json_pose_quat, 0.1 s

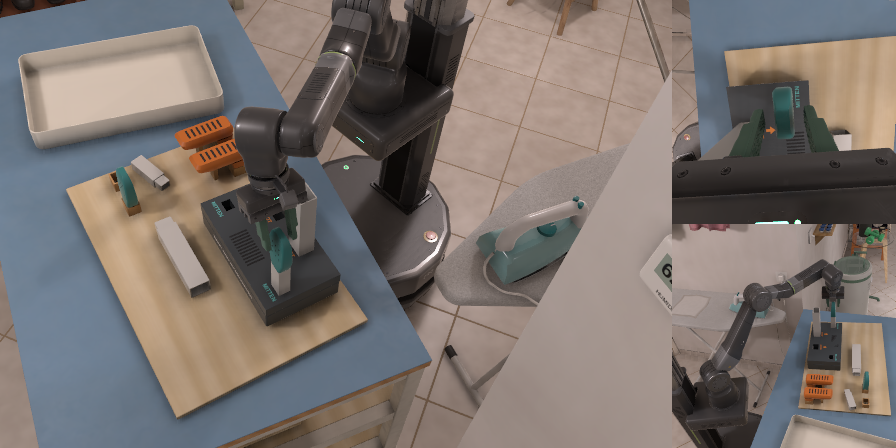R 685 326 245, 6 25 -97, 98 -22 0, 42. Base. Camera 1171 887 1278, -45 -40 -80, -72 69 6
{"arm": {"position": [0.685, 0.326, 0.245], "rotation": [0.081, -0.773, -0.621, -0.104], "gripper": 0.042}, "base": [0.000, 0.000, 0.000]}

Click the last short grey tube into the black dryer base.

{"arm": {"position": [0.684, 0.303, 0.278]}}
